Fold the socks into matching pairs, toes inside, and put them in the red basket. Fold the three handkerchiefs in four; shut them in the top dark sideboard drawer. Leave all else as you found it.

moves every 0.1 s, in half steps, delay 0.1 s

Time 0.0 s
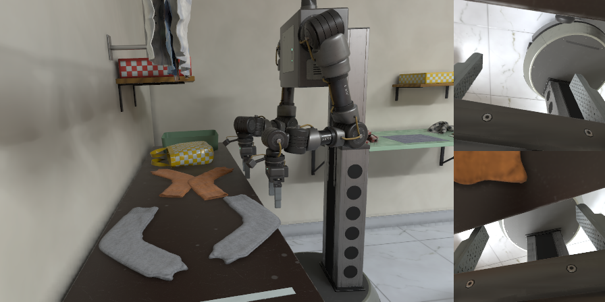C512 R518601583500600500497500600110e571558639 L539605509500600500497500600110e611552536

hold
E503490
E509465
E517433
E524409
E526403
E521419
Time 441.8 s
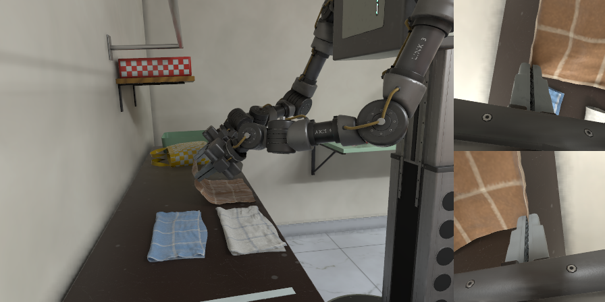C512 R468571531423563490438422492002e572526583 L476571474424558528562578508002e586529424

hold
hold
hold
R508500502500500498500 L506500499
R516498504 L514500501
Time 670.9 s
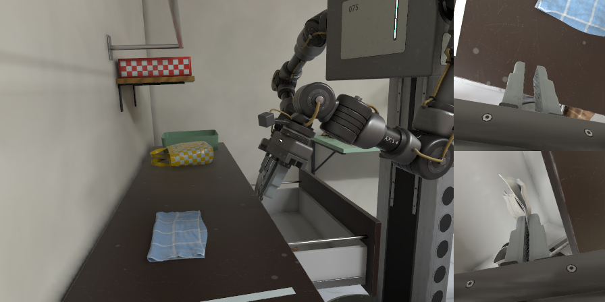C512 R532592554453587484412453504003e567503626 L520562409454588494480496598013e613548428

R501500498
hold
hold
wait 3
R497510501501500503500
R491522505501500507500
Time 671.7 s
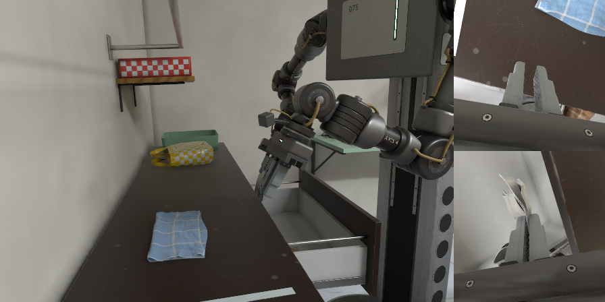C512 R532593554453587484412453504003e568504626 L520562409454588494480496598013e613548428

R486536506501500512500
R481544511501500516500
R480550510501500516500
R476552508501500516500
R471550506501500516500
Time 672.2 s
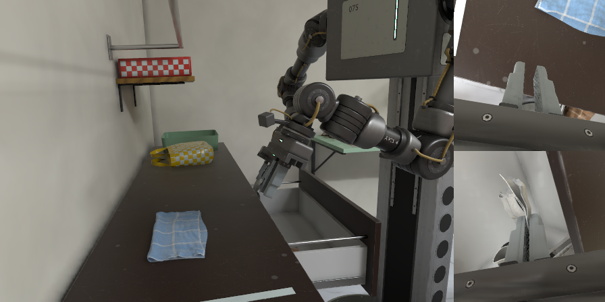C512 R529601556445582485417444503003e574511622 L520562409454588494480496598013e613548428

R465548503501500516500
R463546502501500516500
R465546503501502516500
R474548503499502515500
R484552501501500512500
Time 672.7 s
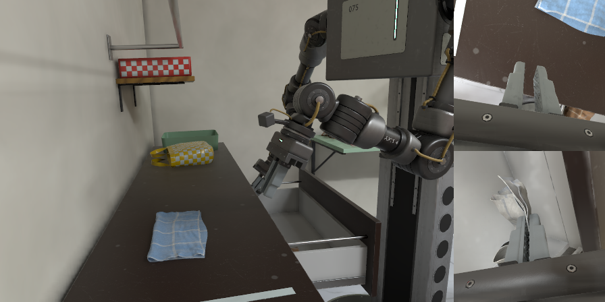C512 R519615557433573486426432503003e579524613 L520562409454588494480496598013e613548428

R500552500
R513552502500500500500
R531546504499500493500
R545542504499500488500
R551540505500500487500
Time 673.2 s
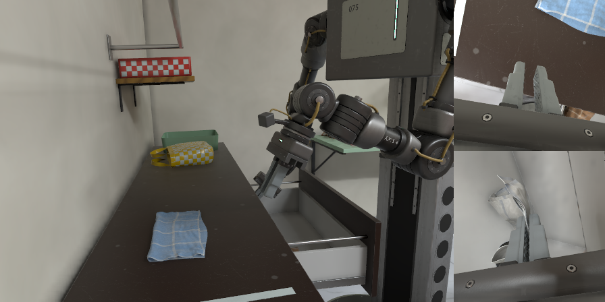C512 R521626558431571486428431503003e582530607 L520563409454588494480496598013e613548428

R551542505499500484500
R548542505500500482500
R545542504500500482500
R546546502501500480500
R542544500499500479500e492506494
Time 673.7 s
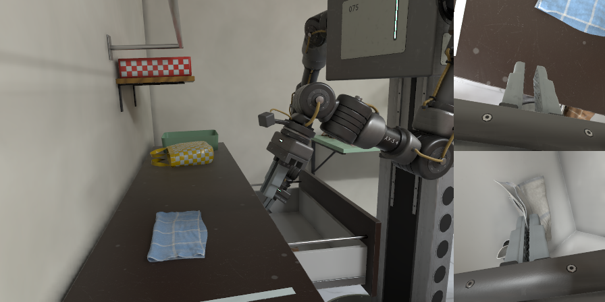C512 R534638559442580485419442503003e585532605 L520562409454588494480496598013e613548428

R536538499499500479500
R525528499499500484500
R512516499500500491500
R505506498
hold
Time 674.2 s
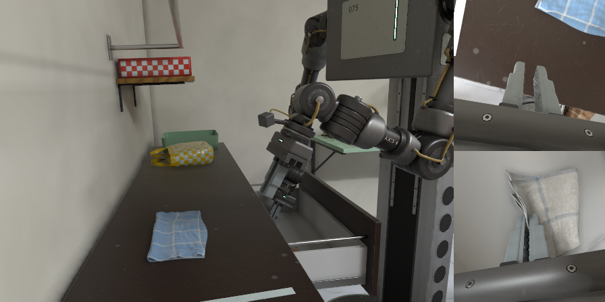C512 R541645559453587485412453504003e583533604 L520562409454588494480496598013e613548428

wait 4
R499500502
hold
hold
hold
R500500500500500500513
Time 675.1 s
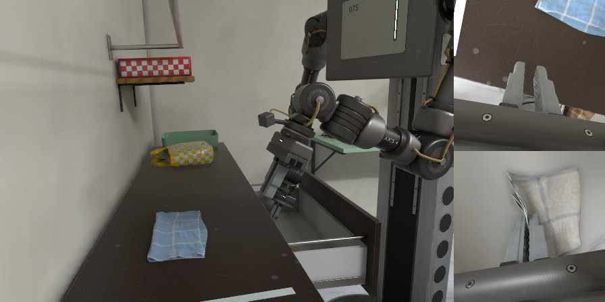C512 R541645559453587485412453504003e583533604 L520562409454588494480496598013e613548428

hold
hold
hold
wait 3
R510494503500500496500
R521486503500500491500
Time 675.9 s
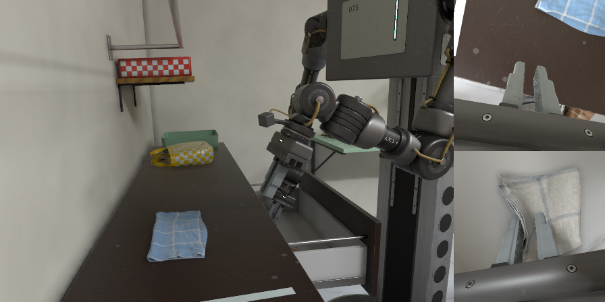C512 R541645559453587485412453504016e583533604 L520562409454588494480496598013e613548428

R526472506500500487500
R525460508499500484500
R522452510499500484500
R514448509500500487500
R507448508500500491500
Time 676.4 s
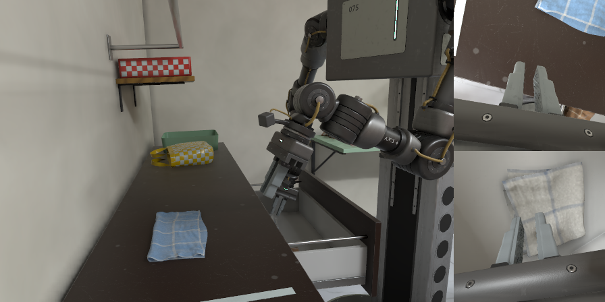C512 R546637561463592484407464504016e580523614 L520562409453588494480496598013e613548428

R500446509
R497448510499500497500
R497448512
R495448511
R494448513499500497500
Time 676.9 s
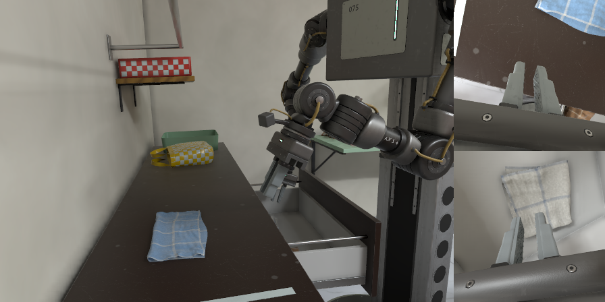C512 R546625563467593484406467504016e577515620 L520562409454588494480496598013e613548428

R489448513
R487448514
R482448514
R480448515501500498500
R481458513
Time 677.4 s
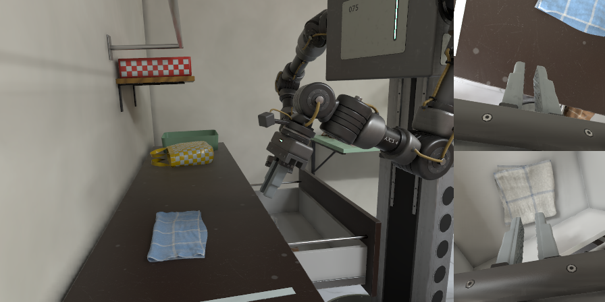C512 R543610566468593484405468504016e569501628 L520562409454588494480496598013e613548428

R485470508
R492482503
hold
hold
hold
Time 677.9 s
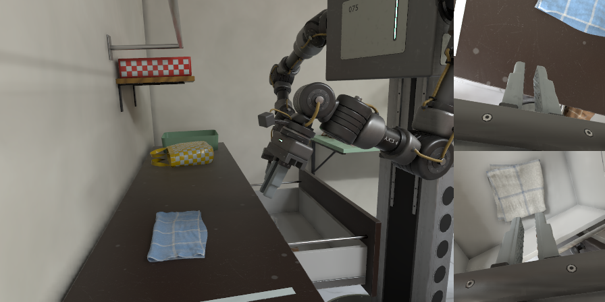C512 R541605568469594484405469504016e565497629 L520562409454588494480496598013e613548428

R495478493500496500532 L492502503499500502534
R488452483499490502500 L483504507499502502500
R478422467499484502500 L474506512498504504500
R473406454499480502500 L465506517497506505500
R469402445499478502500 L462510519495506506500
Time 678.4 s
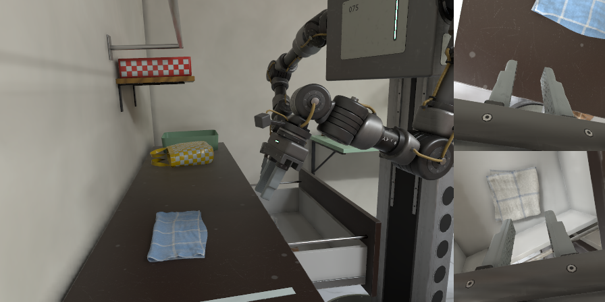C512 R538594564469593482405468497048e558488630 L516563411452587494481497598046e611548425

R465410439499478502500 L459512520495506506500
R464428436501478503500 L459514520496506505500
R462442435501478503500 L458512522497506505500
R461458437506478501500 L462512524497504505500
R463472442512480499500 L465514523
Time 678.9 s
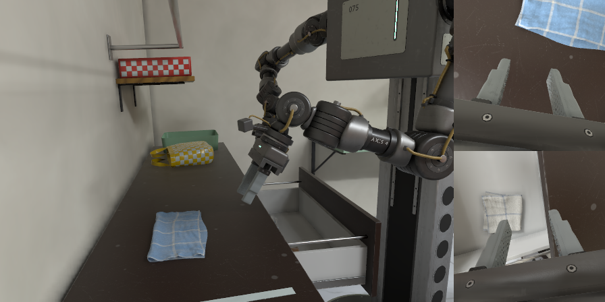C512 R530576550471593477408466481048e549484628 L507566415448585493486500599047e608546419

R462478446513480500500 L466514519501502503500
R464482450513482500500 L470514517501502503500
R467486453512486499500 L475512515
R469488454512488499500e422530414 L477512516499500502500
R470490452512486499500e410494415 L476512517501500503500
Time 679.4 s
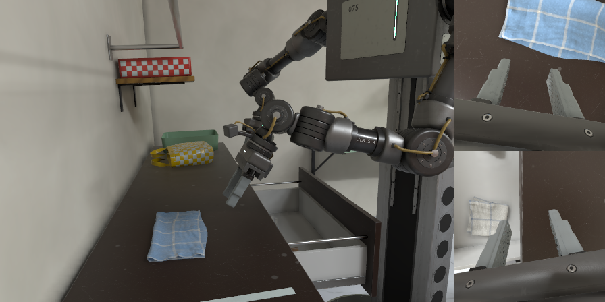C512 R520570535474595481413468463048e530501607 L498570420446584493487500599047e602543416

R467490449513486500500e397466409 L473514516
R462490444513484500500e401452406 L472516517501500503500
R460488441513484500500e412450402 L470516517
R457490433516480499500e421452393 L467518518498500504500
R456490421518476500500e425450380 L463522522498500504500
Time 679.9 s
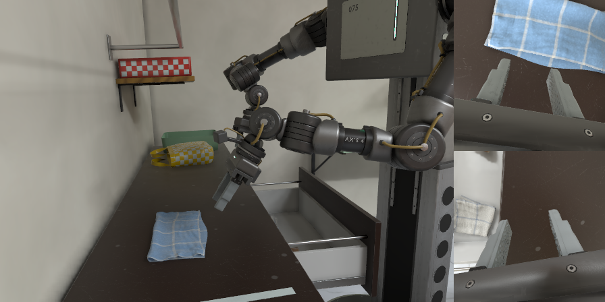C512 R511567522476596488418474449048e507491583 L491574425445583493487500599047e597540415

R456494417516472499500e440450385 L463524522
R460498417512470497500e455452401 L465524518501500503500
R464500418509468495500e467454411 L468524516
R466502419509468495500e473454409 L470524517
R469502421509468495500e479456410 L470522517
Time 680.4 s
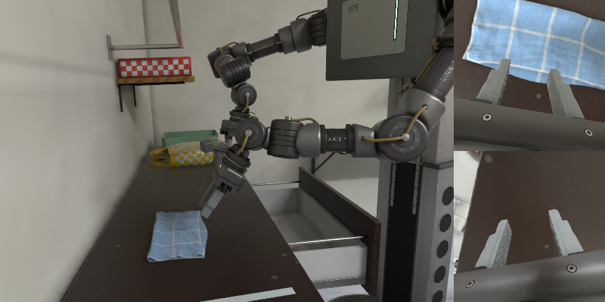C512 R501567502480598494434482427048e496479557 L482580429443582493487500599047e589535418

R472506424509468495500e486460409 L472524513499500502500
R475508423509466495500e492472414 L472524511
R477512429508468497500e500488418 L477526511
R484512441506474496500 L480520508
R488510456505480498500 L488514507
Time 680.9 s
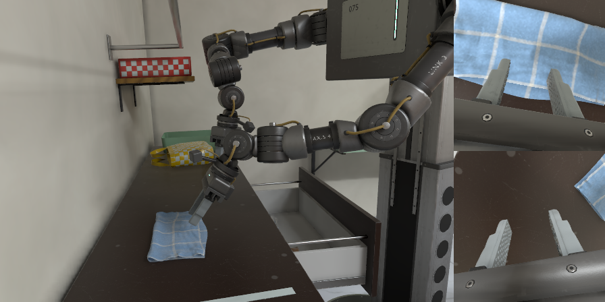C512 R495568484485599497454490412048e494473540 L476586432442581492487500599047e583531421

R494506475503488499500 L493506501
hold
L500500500
hold
hold
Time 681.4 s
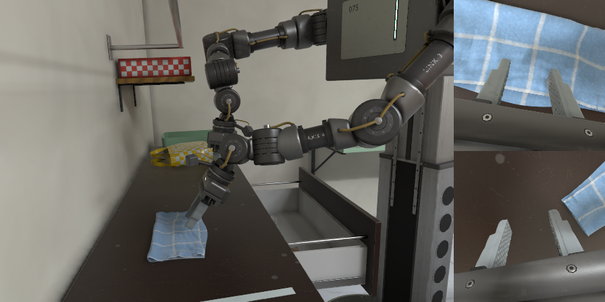C512 R493570478486599498462493408048e495474533 L474588433442581492487500599047e581529423

L500504500
L500508500
L499514502
L497516501
L497520501
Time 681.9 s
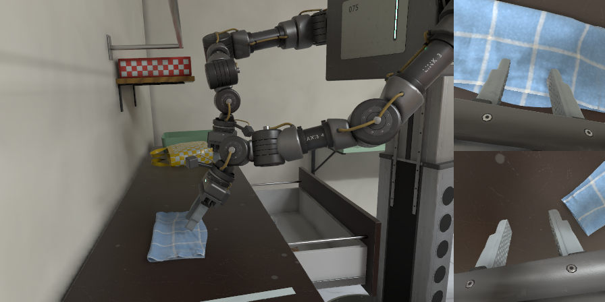C512 R493570479486599498462493408048e495474533 L474590433442581492487500599047e580528424

L498518499
L498516499
L498510499
hold
L502504501500500500500
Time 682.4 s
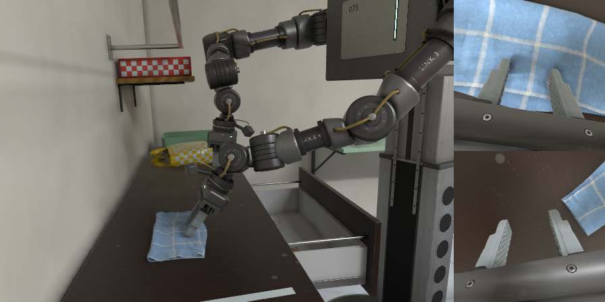C512 R493570479486599498462493408048e495474533 L473593433442581492487500599047e579527425

hold
hold
hold
L509506500
L519506502
L531504504
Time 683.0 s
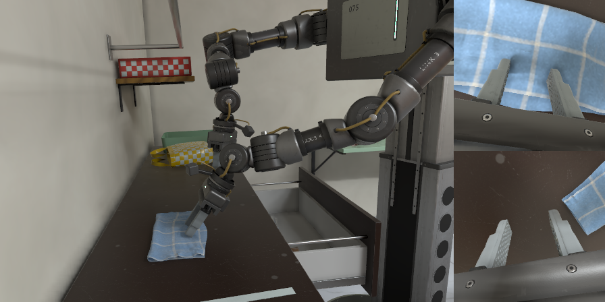C512 R493570479486599498462493408048e495474533 L474593433441581492487500599047e580529424

L542504505
L546504502
L547504505
L545504504e543528481
L546506506
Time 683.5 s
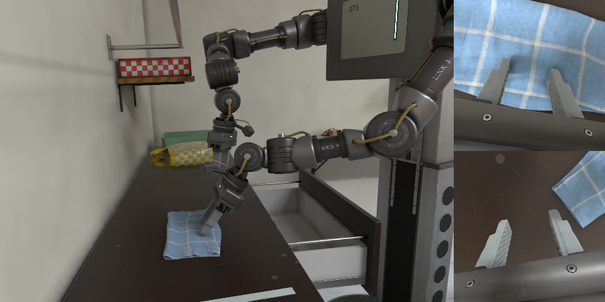C512 R493570479486599498462493408048e495474533 L484593435441581492487500599047e591537421

L545504504
L547504505
L547504505
L547504505
L546506506
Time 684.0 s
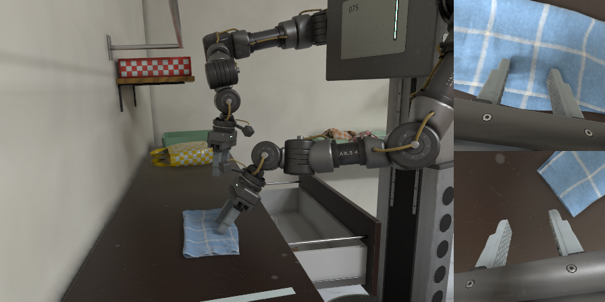C512 R493570479486599498462493408048e495474533 L495593436441581492487500599047e601542417

L545504504
L545504504
L545504504
L547504505
L547504505
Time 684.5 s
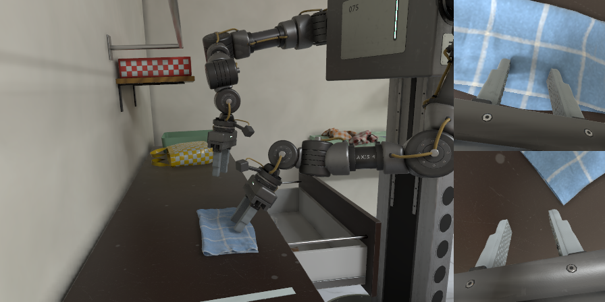C512 R493570479486599498462493408048e495474533 L505593437441581492487500599047e610546414

L547504505
L544504506
L538504505
L530504503
hold
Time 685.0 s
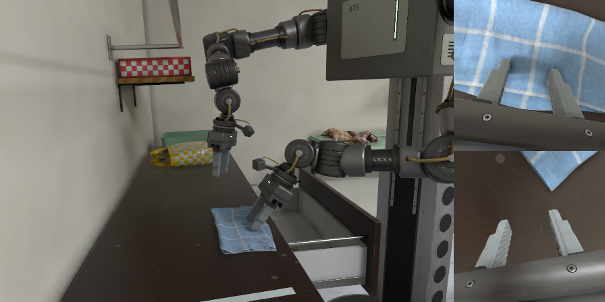C512 R493570479486599498462493408048e495474533 L514593438441581492487500599047e616548411

L508504502
hold
hold
R495502482500498500500
R490508464501496498500
R486514442502494496500
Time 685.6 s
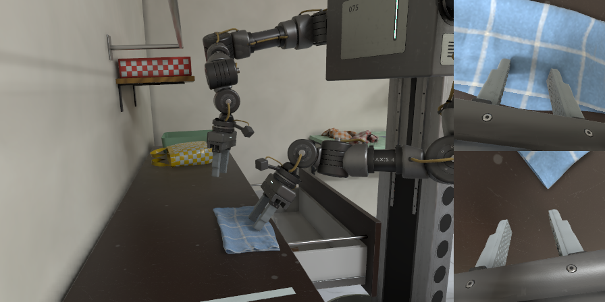C512 R492570477486599498463493407048e495474532 L515593439441581492487500599047e618548411

R485518429504494495500
R485518424504492495500
R489520426504492497500
R491520431502492496500
R495520437502492496500
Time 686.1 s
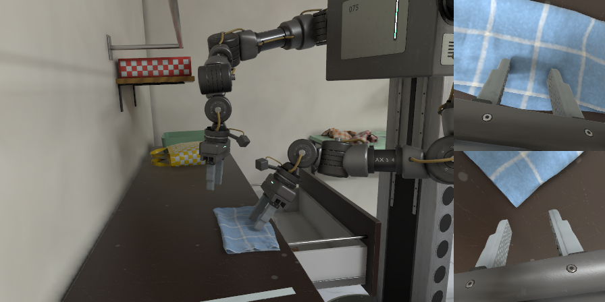C512 R489575458491600500469498405048e501478511 L515593438441581492487500599047e618548411

R496520443502492496500
R501522447502490496500
R504522451502482496500
R506522454501474498500
R509522458500470500500
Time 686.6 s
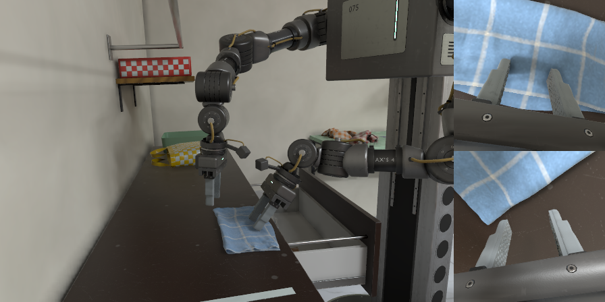C512 R489581445494600501482500402048e511482495 L515593438441581492487500599047e618548411

R513522460499468502500
R515522465499466502500
R517524468499466502500
R518520477500472500500
R514516485500480500500
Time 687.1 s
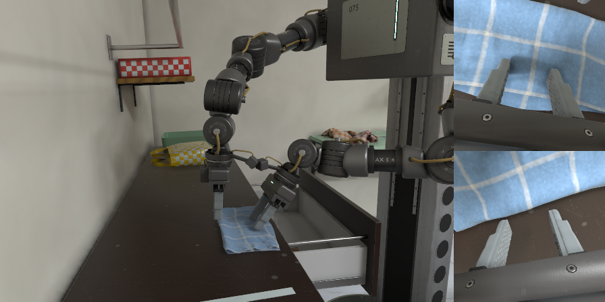C512 R493586437493600499507500400048e517485487 L515593438441581492487500599047e618548411

R508508493
hold
hold
hold
R500504500
R500510500
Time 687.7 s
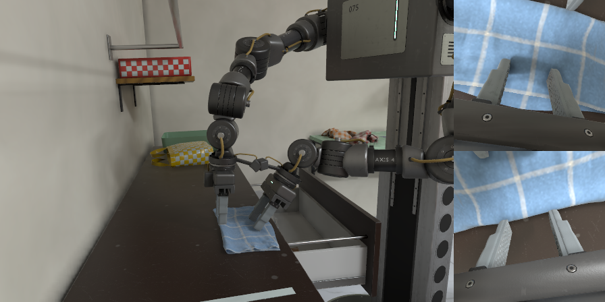C512 R494587436493600499513500401048e520486485 L515593438441581492487500599047e618548411

R502518501
R501522503
R501526503
R500524500
R500520500
